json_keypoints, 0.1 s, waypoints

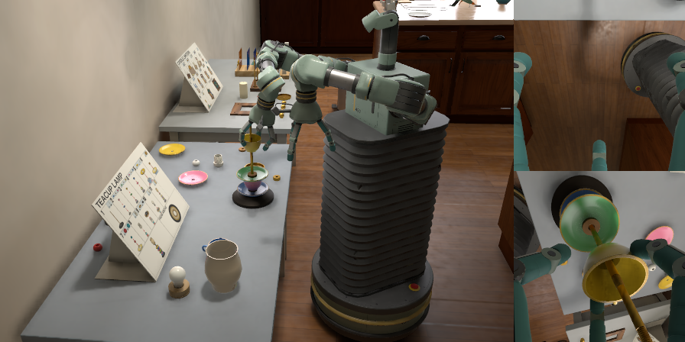R 545 -24 983, 14 -25 -96, 47 -83 29, 73, tips 0 -42 146, 41 20 146, -41 20 146. L 503 260 1071, 0 0 -100, 0 -100 0, 142, tips 0 82 147, 71 -41 147, -71 -41 147. Base. Camera 1161 1452 1704, -34 -82 -47, -92 40 -3
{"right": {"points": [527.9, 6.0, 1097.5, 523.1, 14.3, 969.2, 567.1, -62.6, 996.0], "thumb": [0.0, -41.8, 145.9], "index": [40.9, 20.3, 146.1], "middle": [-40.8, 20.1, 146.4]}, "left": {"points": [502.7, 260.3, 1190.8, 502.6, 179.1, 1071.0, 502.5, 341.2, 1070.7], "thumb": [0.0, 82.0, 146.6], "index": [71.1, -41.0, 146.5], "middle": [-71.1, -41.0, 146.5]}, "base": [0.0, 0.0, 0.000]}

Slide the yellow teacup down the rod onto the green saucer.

{"right": {"points": [521.9, 15.1, 1030.2, 526.9, 6.9, 904.4, 562.5, -55.5, 933.9], "thumb": [0.0, -42.6, 145.9], "index": [33.4, 19.6, 145.1], "middle": [-34.2, 20.2, 145.6]}, "left": {"points": [503.6, 258.9, 1190.5, 503.5, 177.8, 1070.5, 503.4, 339.9, 1070.5]}, "base": [-0.3, 0.0, 0.000]}
